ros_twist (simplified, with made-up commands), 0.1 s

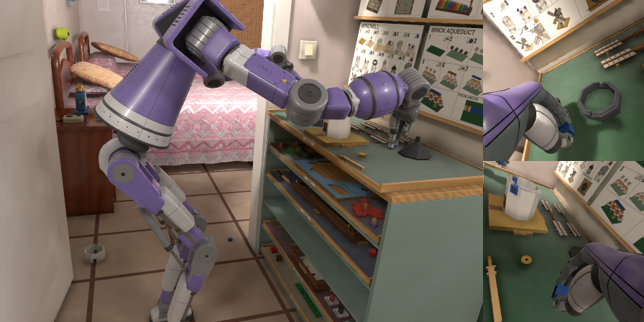R 619 -313 898, -5 6 -100, 71 71 1, 17, tips 15 30 125, 23 62 125, 7 63 125, -10 43 56. L 571 287 901, 0 -2 -100, -97 -26 0, 11, tips 15 -34 124, 24 -60 125, 6 -60 125, -10 -43 56. Base. Camera -161 -1262 1235, 29 89 -35, 96 -29 5

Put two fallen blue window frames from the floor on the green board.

right_twist: {linear: {x: -0.001, y: 0.003, z: -0.019}, angular: {x: 0.00, y: 0.00, z: 0.00}}
right_gripper: {position: 0.002}
right_thumb: {thumb_x: 0.000, thumb_y: 0.000, thumb_z: 0.000}
right_index: {index_x: 0.000, index_y: 0.000, index_z: 0.000}
right_middle: {middle_x: 0.000, middle_y: 0.000, middle_z: 0.000}
right_ring: {ring_x: 0.000, ring_y: 0.000, ring_z: 0.000}
left_twist: {linear: {x: 0.001, y: -0.001, z: -0.019}, angular: {x: 0.00, y: 0.00, z: 0.00}}
left_gripper: {position: 0.000}
left_thumb: {thumb_x: 0.000, thumb_y: 0.000, thumb_z: 0.000}
left_index: {index_x: 0.000, index_y: 0.000, index_z: 0.000}
left_middle: {middle_x: 0.000, middle_y: 0.000, middle_z: 0.000}
left_ring: {ring_x: 0.000, ring_y: 0.000, ring_z: 0.000}
cmd_vel: {linear: {x: 0.000, y: 0.000}, angular: {z: 0.00}}
